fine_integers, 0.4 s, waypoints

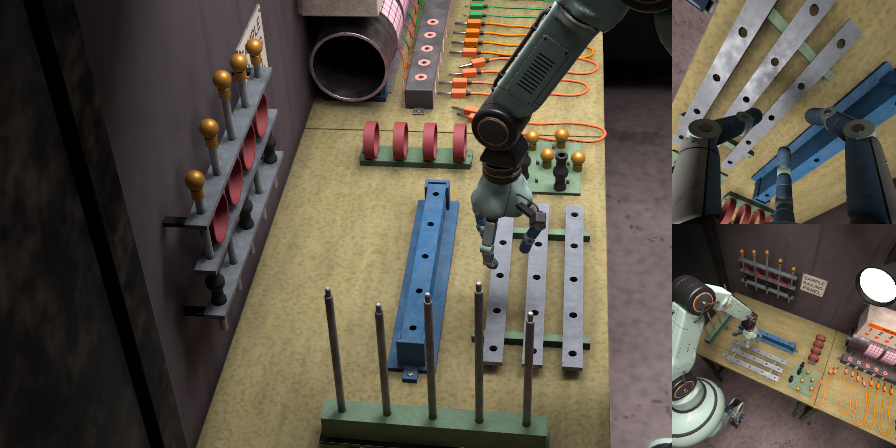R 385 -105 125, -1 0 -100, 98 18 -1, 56, tips 0 -37 147, 31 18 147, -31 18 147. Base. Camera 322 1302 1319, 18 -76 -63, -98 -17 -8
38475,-10523,12548,-20022,-24111,48,5605,0,-3653,14669,3119,1802,14660,-3076,1776,14659,0,0,0

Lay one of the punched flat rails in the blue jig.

39649,-14284,7279,-22159,-22149,18,5644,0,-3601,14658,3114,1854,14673,-3132,1794,14690,-16,-9,1
